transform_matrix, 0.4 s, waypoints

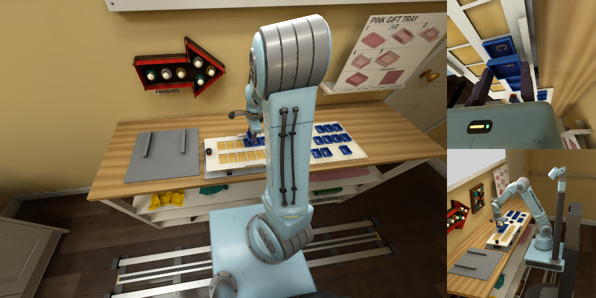R 482 -17 102, 0 -1 -100, 100 -1 0, 49. Base. Camera 13 175 614, 59 -8 -80, -13 -99 0
matrix: 0.006 1.000 0.004 0.482 1.000 -0.006 -0.007 -0.017 -0.007 0.004 -1.000 0.102; gripper: 0.049
base: 0.000 0.000 0.000

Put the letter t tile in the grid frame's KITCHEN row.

matrix: 0.004 1.000 0.003 0.473 1.000 -0.004 -0.004 0.040 -0.004 0.003 -1.000 0.079; gripper: 0.045
